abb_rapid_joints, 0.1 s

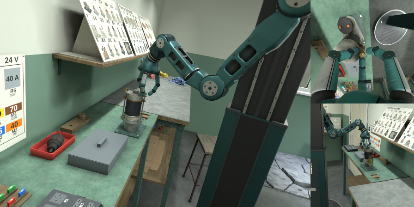R joints 95 23 101 -9 -85 -168, 17 -467 213, 0 0 -100, 34 94 0, 24, tips 0 -21 153, 18 10 153, -18 10 152. Torso joints 812. Base. Camera 821 -28 462, -86 -41 -31, -47 86 18
MoveAbsJ [95.5,22.9,101.2,-9.3,-84.9,-168.4], vmax, fine, tool0;
g_MoveTo 24.2;
Set_thumb [0.0,-20.5,152.6];
Set_index [17.6,10.2,152.5];
Set_middle [-17.6,10.2,152.5];
Set_torso [812.3];
Set_base [0.0,0.0,0.0];

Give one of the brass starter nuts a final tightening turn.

MoveAbsJ [95.5,22.8,101.2,-9.1,-84.8,-168.6], vmax, fine, tool0;
g_MoveTo 24.0;
Set_thumb [0.0,-19.3,152.6];
Set_index [16.2,9.4,152.6];
Set_middle [-17.0,9.6,152.6];
Set_base [-0.1,0.0,0.0];
